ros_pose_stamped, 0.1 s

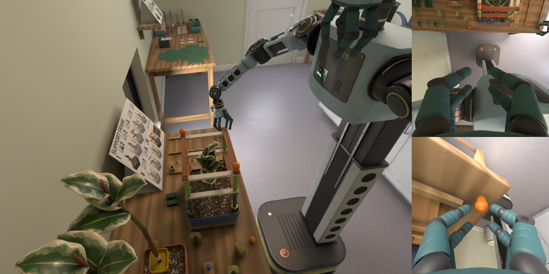R 380 -397 33, -17 30 -94, -87 -49 0, 31, tips 18 -24 131, 19 23 131, -19 23 131, -19 -23 131. L 225 139 654, 0 0 -100, 0 -100 0, 30, tips 19 23 131, 19 -23 131, -19 -23 131, -19 23 131. Base. Camera 564 592 834, -6 -76 -65, -99 12 -6
right_pose: {position: {x: 0.3796, y: -0.3968, z: 0.0328}, orientation: {x: -0.851, y: 0.496, z: 0.150, w: 0.088}}
right_gripper: {position: 0.0308}
right_thumb: {thumb_x: 0.0182, thumb_y: -0.0235, thumb_z: 0.1307}
right_index: {index_x: 0.0186, index_y: 0.0234, index_z: 0.1306}
right_middle: {middle_x: -0.0186, middle_y: 0.0230, middle_z: 0.1312}
right_ring: {ring_x: -0.0186, ring_y: -0.0231, ring_z: 0.1311}
left_pose: {position: {x: 0.2246, y: 0.1388, z: 0.6539}, orientation: {x: -1.000, y: 0.000, z: 0.001, w: 0.001}}
left_gripper: {position: 0.0300}
left_thumb: {thumb_x: 0.0186, thumb_y: 0.0231, thumb_z: 0.1310}
left_index: {index_x: 0.0186, index_y: -0.0231, index_z: 0.1314}
left_middle: {middle_x: -0.0186, middle_y: -0.0231, middle_z: 0.1314}
left_ring: {ring_x: -0.0186, ring_y: 0.0231, ring_z: 0.1314}
base: {forward: 0.0000, left: 0.0000, turn_left: 0.000}

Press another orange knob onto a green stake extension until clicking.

right_pose: {position: {x: 0.3792, y: -0.3974, z: 0.0304}, orientation: {x: -0.851, y: 0.496, z: 0.148, w: 0.087}}
right_gripper: {position: 0.0305}
right_index: {index_x: 0.0186, index_y: 0.0231, index_z: 0.1305}
right_middle: {middle_x: -0.0186, middle_y: 0.0233, middle_z: 0.1312}
right_ring: {ring_x: -0.0186, ring_y: -0.0234, ring_z: 0.1312}
left_pose: {position: {x: 0.2242, y: 0.1388, z: 0.6539}, orientation: {x: -1.000, y: 0.000, z: 0.001, w: 0.001}}
left_gripper: {position: 0.0299}
left_thumb: {thumb_x: 0.0186, thumb_y: 0.0231, thumb_z: 0.1303}
left_index: {index_x: 0.0186, index_y: -0.0228, index_z: 0.1315}
left_middle: {middle_x: -0.0186, middle_y: -0.0229, middle_z: 0.1315}
left_ring: {ring_x: -0.0186, ring_y: 0.0229, ring_z: 0.1315}
base: {forward: 0.0001, left: 0.0000, turn_left: 0.000}
